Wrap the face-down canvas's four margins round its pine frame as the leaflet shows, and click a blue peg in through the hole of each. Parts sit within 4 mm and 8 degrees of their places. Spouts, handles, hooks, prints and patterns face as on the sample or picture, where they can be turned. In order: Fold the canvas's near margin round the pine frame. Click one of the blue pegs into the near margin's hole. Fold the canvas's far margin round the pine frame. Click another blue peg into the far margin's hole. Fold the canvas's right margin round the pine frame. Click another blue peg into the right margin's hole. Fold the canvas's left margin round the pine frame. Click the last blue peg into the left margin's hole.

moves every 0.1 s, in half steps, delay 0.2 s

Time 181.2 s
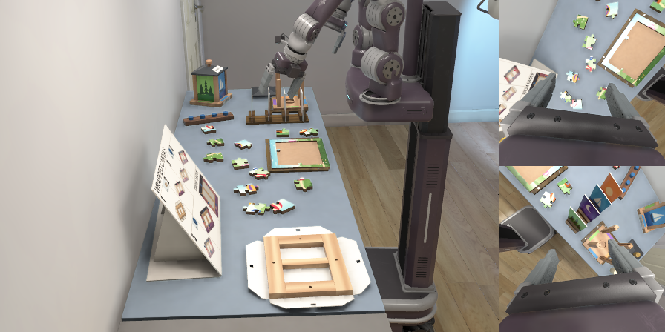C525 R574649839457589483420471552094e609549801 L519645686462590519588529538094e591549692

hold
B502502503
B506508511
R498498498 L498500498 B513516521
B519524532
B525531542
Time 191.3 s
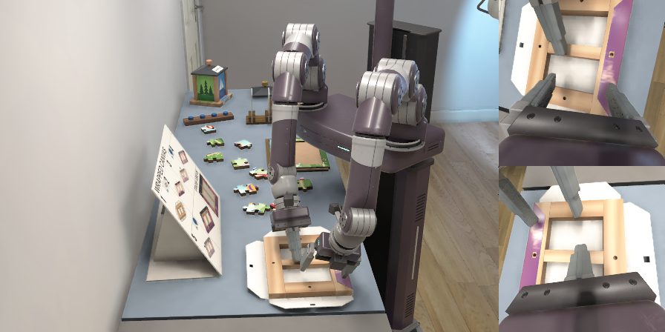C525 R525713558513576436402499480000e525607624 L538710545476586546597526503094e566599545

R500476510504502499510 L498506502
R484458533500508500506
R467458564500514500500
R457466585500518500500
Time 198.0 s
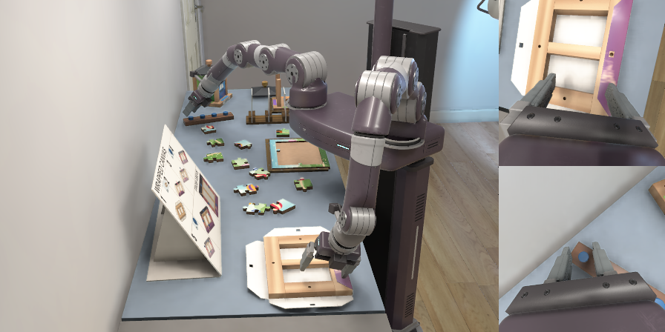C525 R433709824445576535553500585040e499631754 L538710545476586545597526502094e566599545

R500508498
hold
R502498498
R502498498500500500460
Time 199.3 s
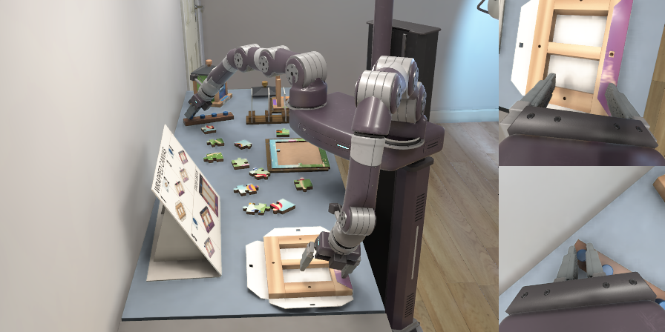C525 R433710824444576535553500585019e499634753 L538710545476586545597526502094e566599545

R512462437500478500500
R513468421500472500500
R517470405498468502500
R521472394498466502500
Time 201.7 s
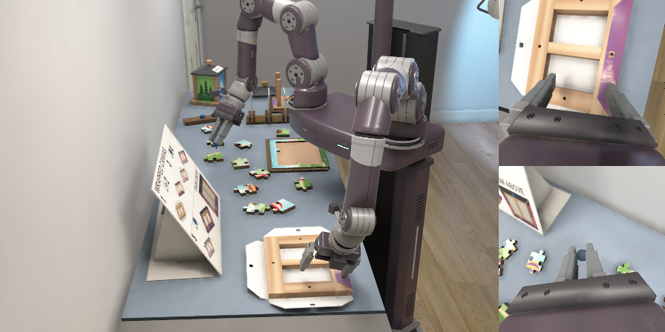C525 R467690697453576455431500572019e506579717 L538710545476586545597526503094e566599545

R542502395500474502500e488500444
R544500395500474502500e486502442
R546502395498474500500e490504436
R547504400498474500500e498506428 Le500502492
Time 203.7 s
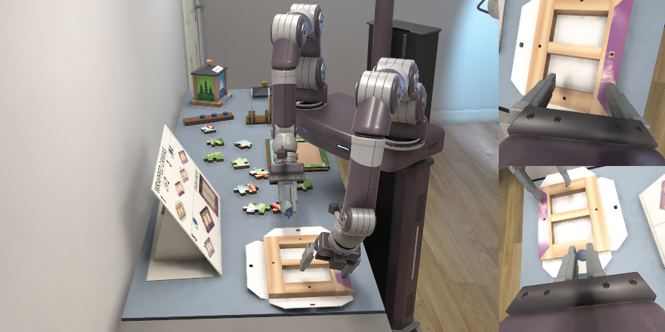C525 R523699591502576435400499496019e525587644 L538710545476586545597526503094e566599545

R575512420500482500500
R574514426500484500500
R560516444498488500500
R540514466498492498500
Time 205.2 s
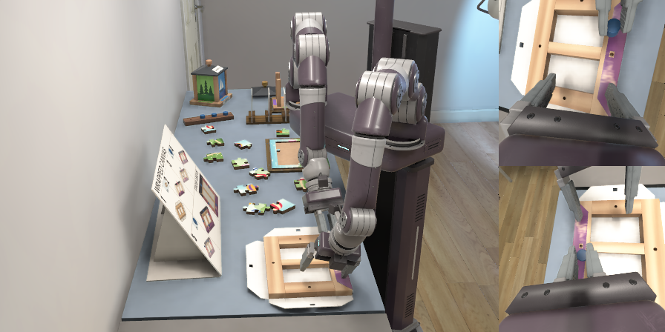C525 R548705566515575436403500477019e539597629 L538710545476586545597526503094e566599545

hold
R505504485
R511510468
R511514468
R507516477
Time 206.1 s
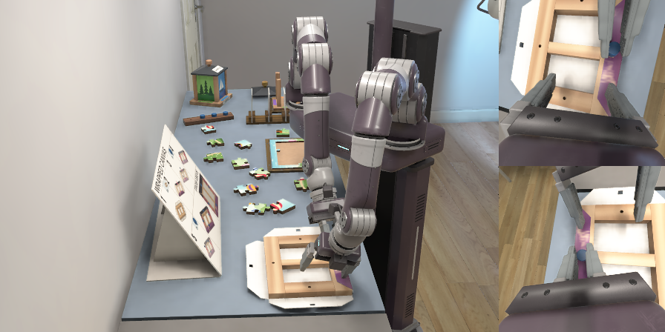C525 R550709559515576436403500477019e541603625 L538710545476586545597526503094e566599545

R498522502
R498524502
R498522502
hold
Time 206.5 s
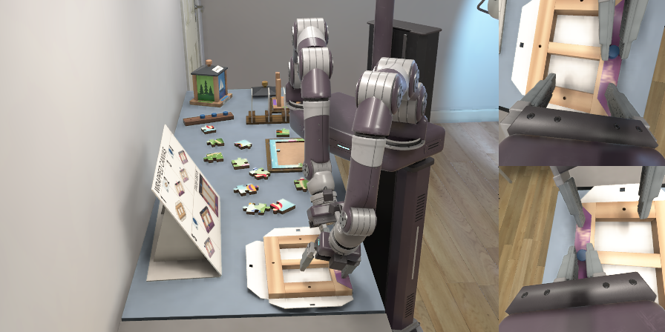C525 R550712559515575435403500477019e541605624 L538710545475586545596526503094e566599545

hold
R498508502
R498498502
hold
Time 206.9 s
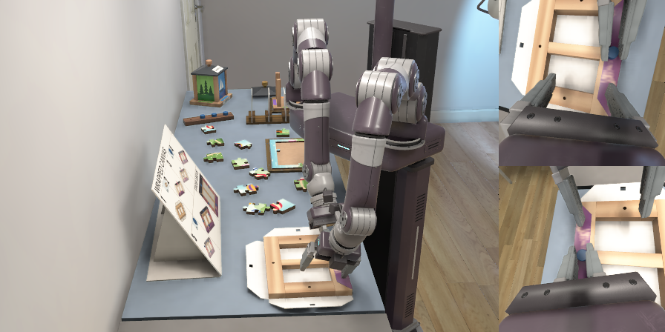C525 R550712559516574435403500477019e541606624 L538710545475586545596526503094e566599545

R497496503
hold
hold
hold
R498506502 L498486502
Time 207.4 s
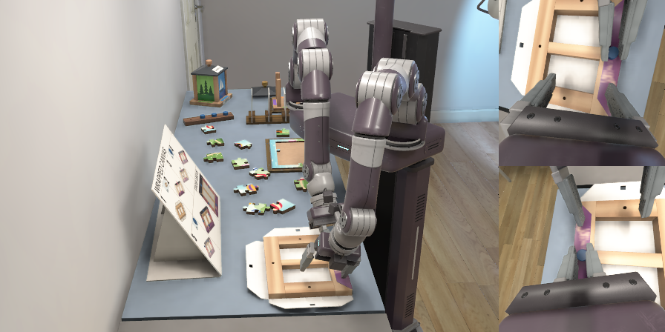C525 R550712559515575436403500477019e541606624 L538710545475586545597526503094e566599545

R498514502 L489468502497500503486
R499516506 L454464502495496505500
L420474503492492507481
L400486500492490507500
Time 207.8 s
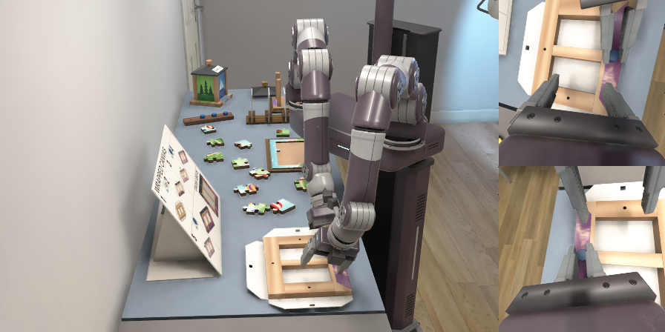C525 R550712559516575435403500477019e541606624 L536706545474586544596527503080e566596546

L394492499492492507480
L391496494492494507500
L394498489490496506474
L401500486490500506500
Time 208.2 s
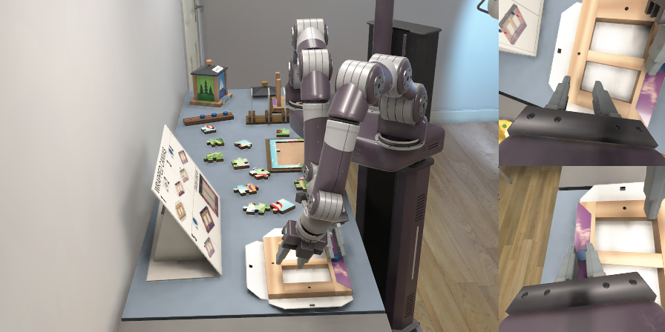C525 R550712559516574435403500477019e541606624 L514703545468587537595531507044e557595552

L407502487492502507483
L427508496495502505500
L448516505495502505500
L469526510495502505500
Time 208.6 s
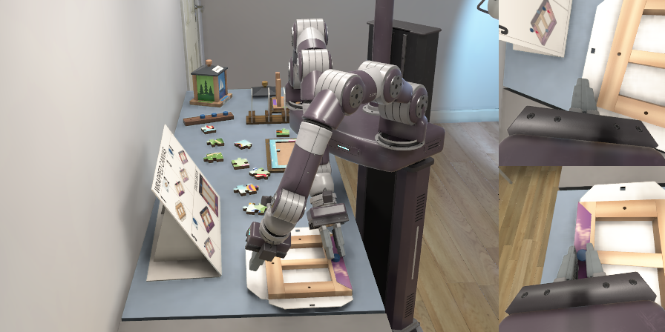C525 R550712559516574435403500477019e541606624 L493704543466588533594535505000e547601556

L483530513495502503500
L494524509498502502500
L497512505
L500504502500500502500
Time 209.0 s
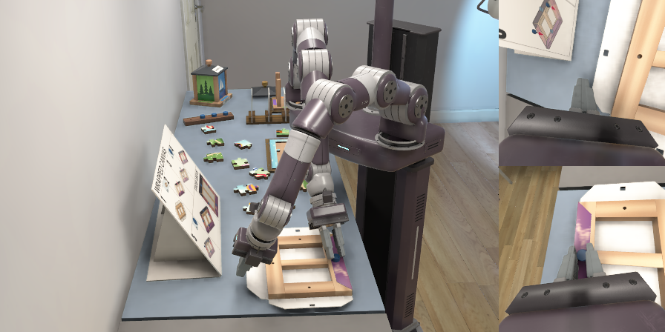C525 R550712559516574435403500477019e541606624 L487709545465588531593537502000e542607557

L500502502
hold
hold
hold
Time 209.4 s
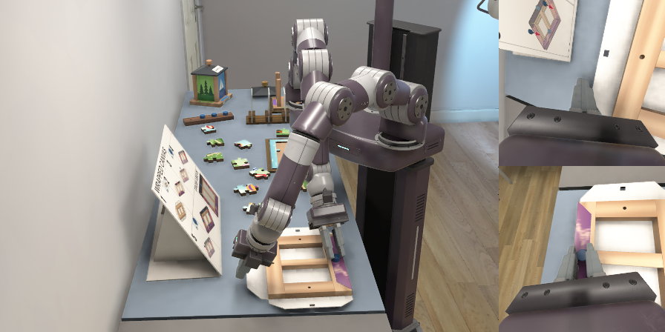C525 R550712559516574435403500477019e541606624 L487711545464588531593537502000e542608557

hold
hold
L500500500
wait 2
L500498500
hold
L500502500
L500516500
L502528500
L506532501
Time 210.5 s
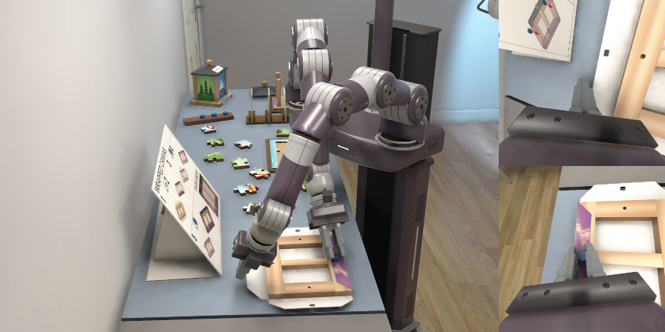C525 R550712559516574435403500477019e541606624 L487711545464588531593538502000e542609557

L508526500498500500500
L512512501
L516494502
L518484500
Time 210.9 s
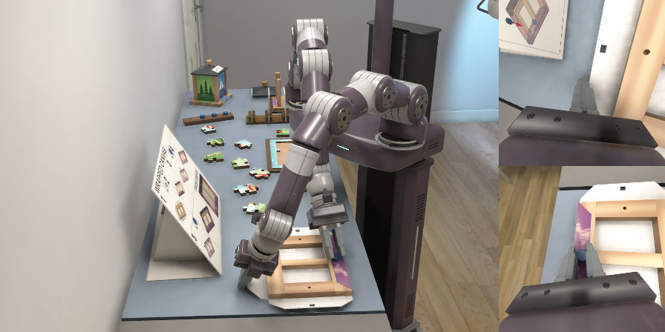C525 R550712559516574435403500477019e541606624 L488718545464588530593537501000e541613556

L522480501502500498500
L527476500504502499500
L531476499504504499500
L533480497506504499500
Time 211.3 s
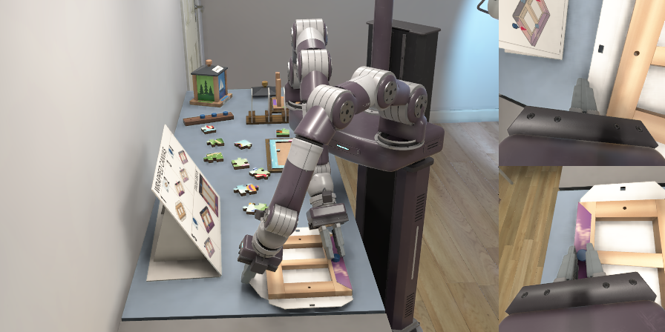C525 R550712559516574435403501477019e541606624 L491713545463588531592538502000e543610556

L536482496506502499500
L538488494505502497500
L540492495
L540500497504504499500
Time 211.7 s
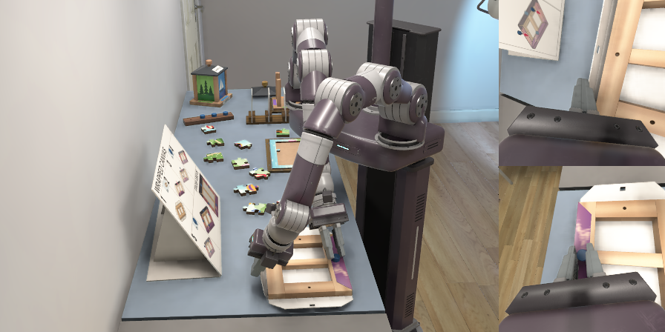C525 R550712559516574435403500477019e541606624 L497709545463586535592538502000e547605554

L536506496506504499500
L534514495508504500500
L530520494506504499500
L521524497505502497500
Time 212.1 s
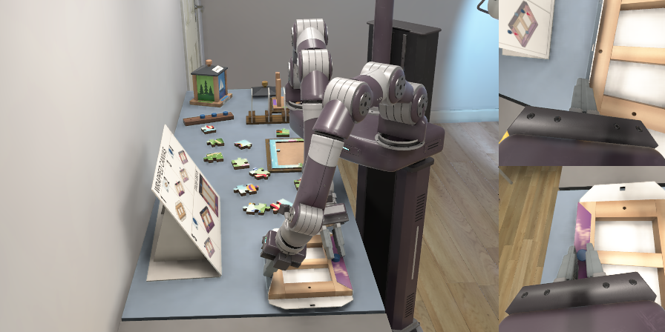C525 R550712559516574435403500477019e541606624 L505709544464585539592538502000e550604552

L513522497503500497500
L506514499502500498500
hold
hold
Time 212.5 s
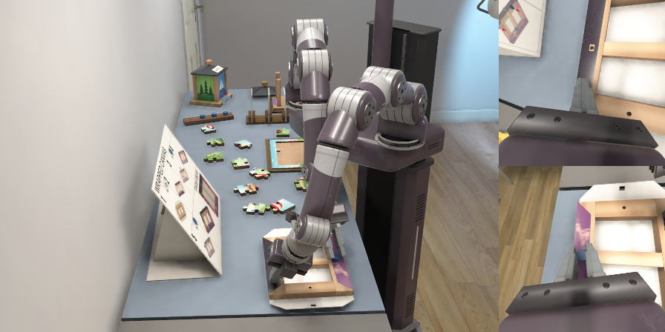C525 R550712559516574435403501477019e541606624 L508713543465583543592538502000e552609549

R499508504
R499500504505500503515
R497498505503500503500
R500496502
hold
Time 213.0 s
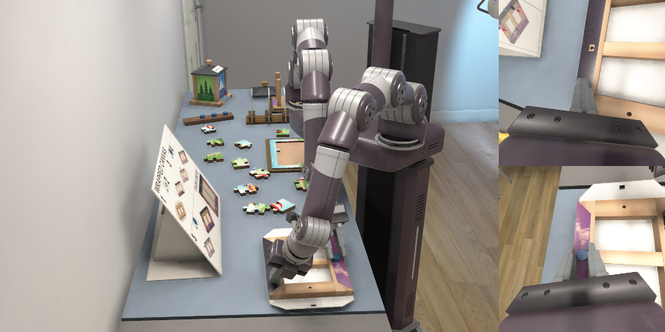C525 R550713559515575436403500477034e541606624 L508713543465583544592538502000e552609549

R500496502
R492480507
R482466515500502500500
R459470538500506500500
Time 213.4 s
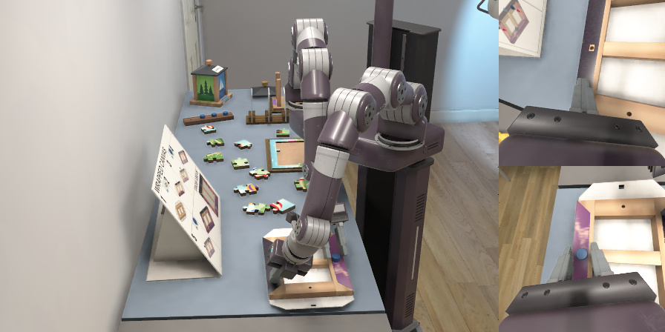C525 R550712559515575436403500477034e541605624 L508713543465583544592538502000e552609549

R437482562500510500500
R430488577500512500500
R429490580500512500500
R432492583500514500500
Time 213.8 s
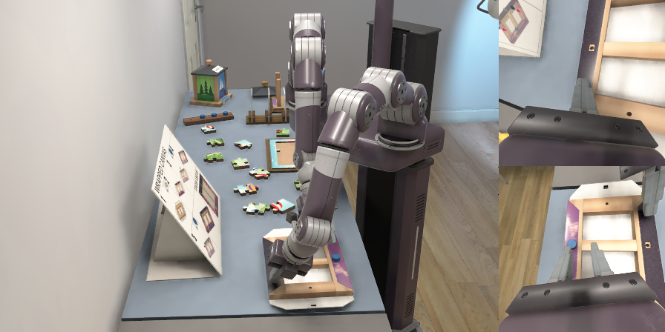C525 R541706567512575435402500481034e536598629 L508713543465583544592538502000e552609548

R436492586500514500500
R437492589500516500500
R439492589502516502500
R441490591502516502500
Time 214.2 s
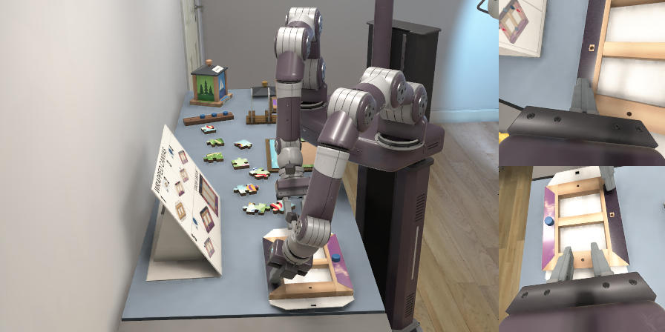C525 R526704586506575434400500491034e526594638 L508713543465583544592538502000e552609548

R445490590500516500500e460488559
R445492592500518500500e466492570
R447492593500518500503e466490570
R448490595502520500500e464490572
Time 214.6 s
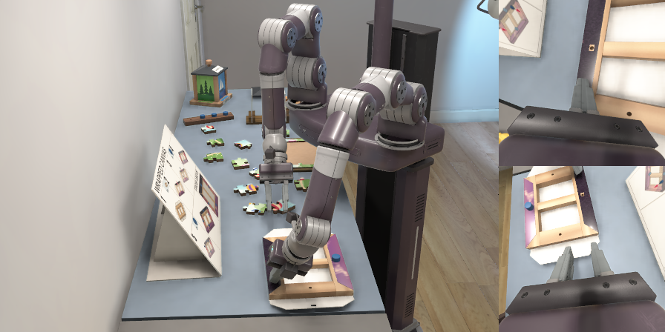C525 R513702605499575434400500502034e517590649 L508713543465583544592538502000e552609549

R450490595502520502500
R450490595500520502500
R450490595500522500500
R452490594502522500500
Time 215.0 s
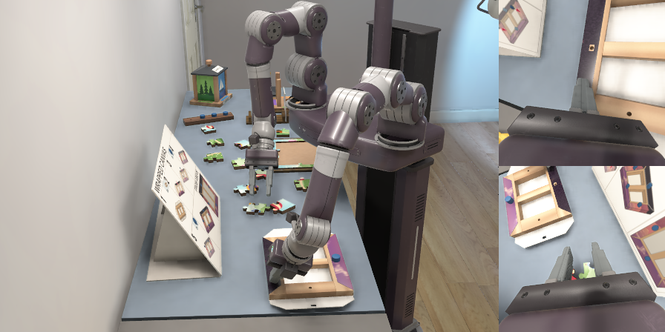C525 R501700626489575435401500516037e509588665 L508713543465583544592538502000e552609548

R454492598502522500500
R456492599502522500500
R455490601502524500500
R457490601502524500500
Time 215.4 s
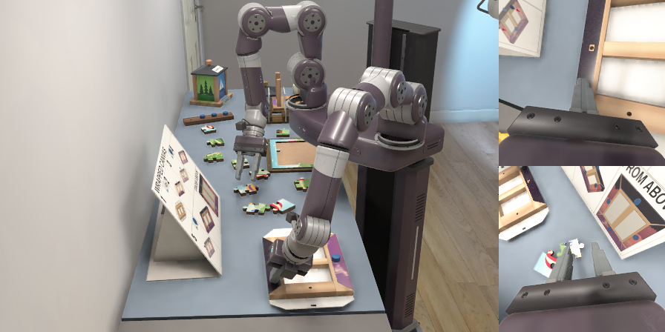C525 R490698647479575437405500531037e503586684 L508713543465583544592538502000e552609548

R457492601500524500500
R459492602500526500500
R459492603502526500500
R461492604502526500500
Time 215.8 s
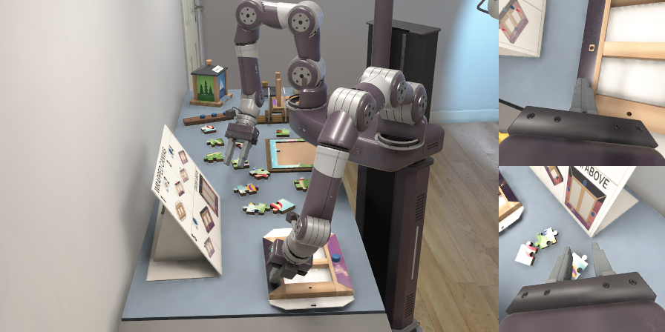C525 R481696669469575441412500547037e503584702 L508713543465583544592538502000e552609548

R462492606502528500500
R462492606502530500500
R464494605502528500500
R466494607502530500500
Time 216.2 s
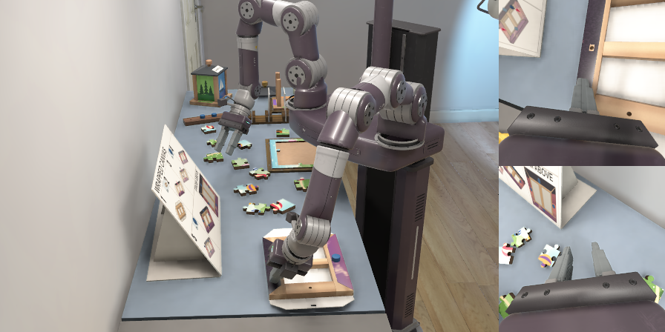C525 R472695692458575449423500564037e506583716 L508713543465583544592538502000e552609548

R466494607502530500500
R467494610502530500500
R469494610500532500503
R469494610500534500500
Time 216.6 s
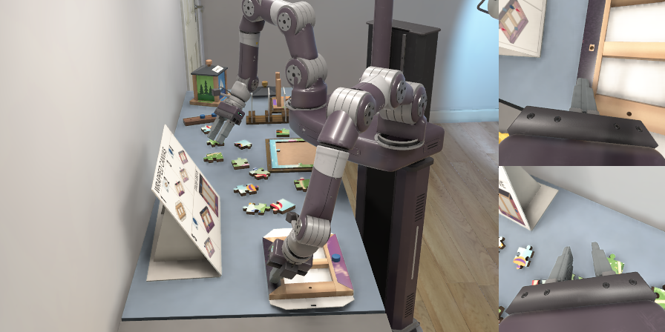C525 R465693715448575459438500578037e508584725 L508713543465583543592538502000e552609548

R471496610502532500500
R473498611502534500500
R476498609502536500500
R478498610502536500500
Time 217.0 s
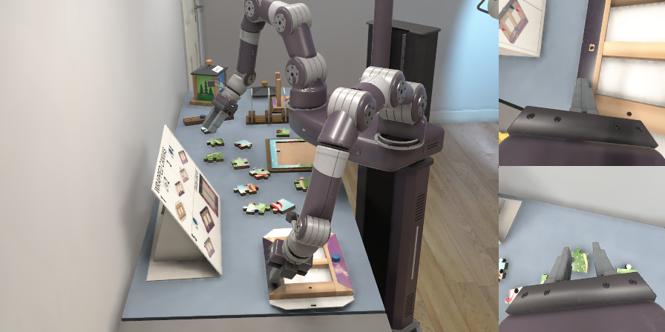C525 R458693739440575472458500591040e510586733 L508713543465583543592538502000e552609548

R477500612502536500500
R479502612502536500500
R479502612502536500500
R483504613502538500500
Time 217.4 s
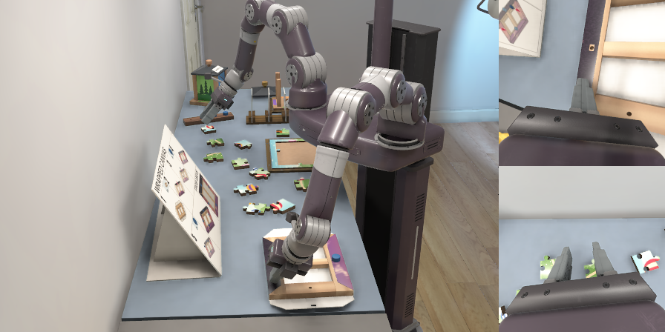C525 R453693763435575488483500598040e510590740 L508713543465583543592538502000e552609548

R484506611502538500500
R485506612502540500500
R487508612502540500500
R490512608502538500500
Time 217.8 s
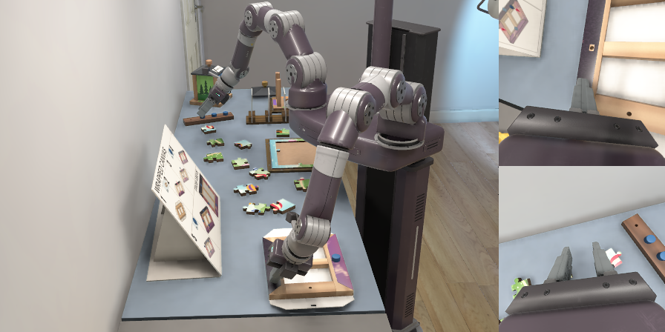C525 R448695787434575506509501600040e509597746 L508713543465583543592538502000e552609548

R492516603502538500500
R494520601504538501500
R496522593504536501500
R498524573502532500500
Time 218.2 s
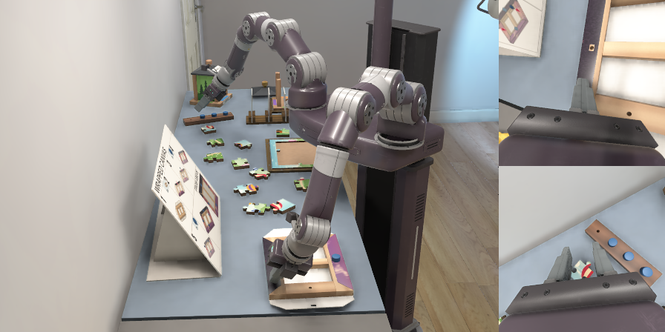C525 R446698810438575524536501593040e507607752 L508713543465583543592538502000e552609548

R499522551502524500500
R500512529502514500500
R499504512502506500500
hold
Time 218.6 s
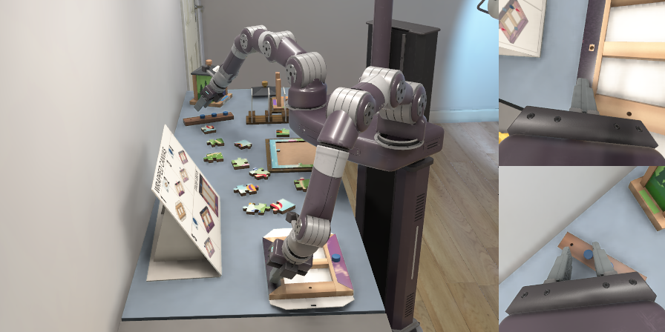C525 R445703826445575537556500583040e505619756 L508713543465583543592538502000e552609548

hold
R502498498
hold
hold
hold
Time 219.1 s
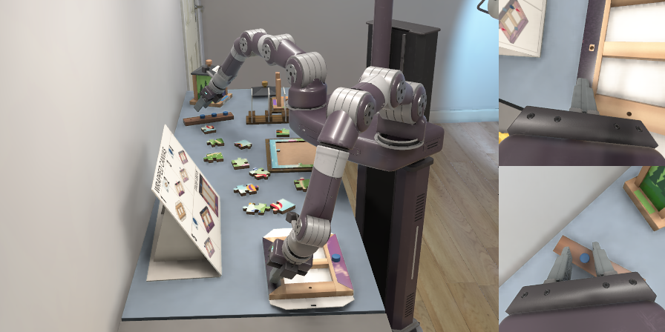C525 R445704828446575539558500581040e504621756 L508713543465583543592538502000e552609548

R503496497
R503494495
hold
hold
hold
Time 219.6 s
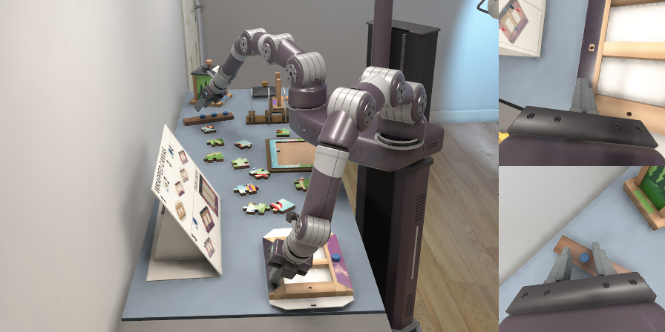C525 R445704828446574539558500581040e505621756 L508713543465583543592538502000e552609548

R503512497
R503524497
R502526498
R502522498
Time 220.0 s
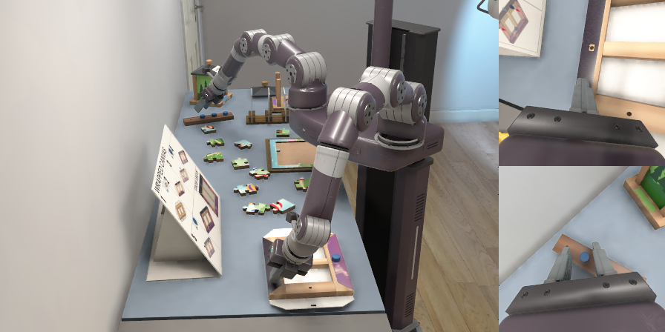C525 R445706827446575539558500581040e504621756 L508713543465583543592538502000e552609548

R502518498
R502516498
R500508498
hold
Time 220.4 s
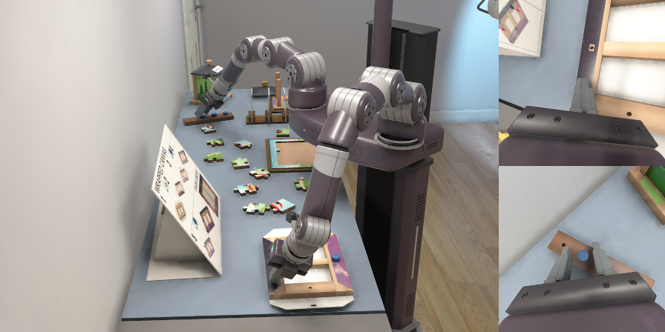C525 R445711828446575539558500581040e504627756 L508713543465583543592538502000e552609548

hold
R503498497500502500460
hold
hold
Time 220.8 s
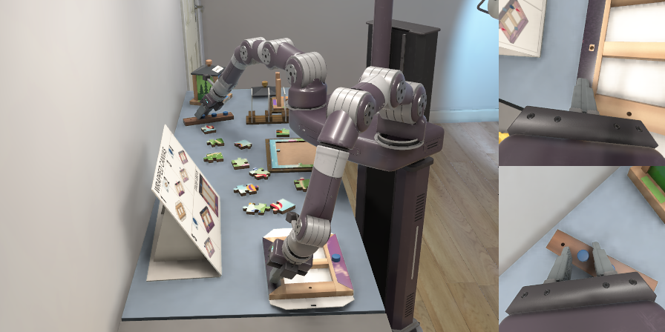C525 R445712828446575539558500581039e504628756 L508713543465583543592538502000e552609548

R502496498
hold
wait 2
R501480496
R501464494500498502500
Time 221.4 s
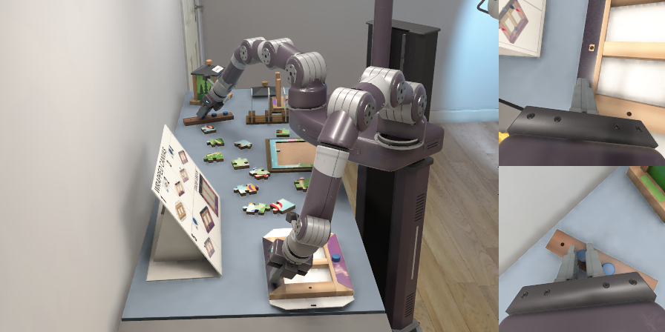C525 R445712828446575539559500581019e504628756 L508713543465583543592538502000e552609548

R505458477500492500500
R508462455500486500500
R508468436500480500500
R509474422500476500500
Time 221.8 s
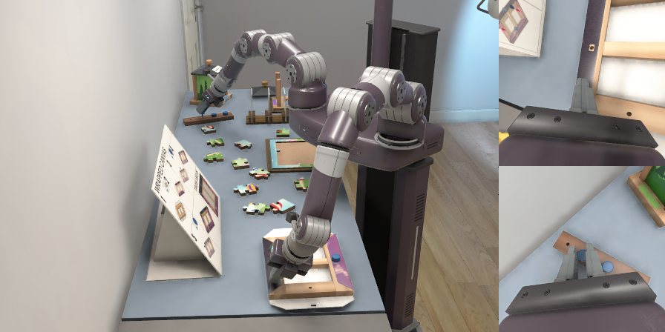C525 R446706825444574537556500583019e505622756 L508713543465583543592538502000e552609548

R512478408500472500500
R515478397498470502500
R516480389498468502500
R517482387498466500500
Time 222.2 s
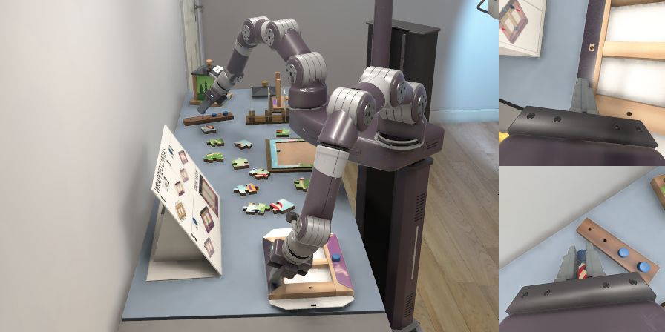C525 R448701808439574528540499592019e507609751 L508713543465583543592538502000e552609548

R517486385498466500500
R517488385498468500500
R518488383498468500500
R520488384498466500500
